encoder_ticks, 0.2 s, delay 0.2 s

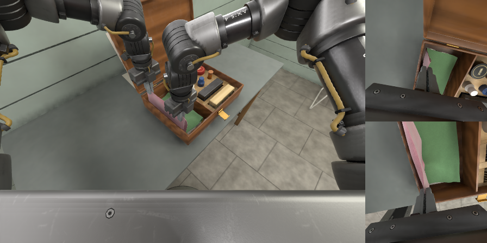R joints 109 -2 -108 107 -67 13 152, 429 6 133, 0 0 -100, 71 -70 -1, 3. L joints 114 13 -123 92 -62 22 -147, 560 143 149, 0 0 -100, 71 -70 0, 2. Torso joints 700. Base. Head 0 57. Camera 120 0 582, 54 0 -84, 0 -100 0
3284,2030,824,3260,1283,2195,3783,3,3342,2196,644,3094,1347,2303,375,2,700,0,0,2048,2048,2699

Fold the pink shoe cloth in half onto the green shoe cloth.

3264,2033,810,3253,1289,2174,3771,0,3319,2182,637,3069,1356,2293,368,0,700,0,0,2048,2048,2699
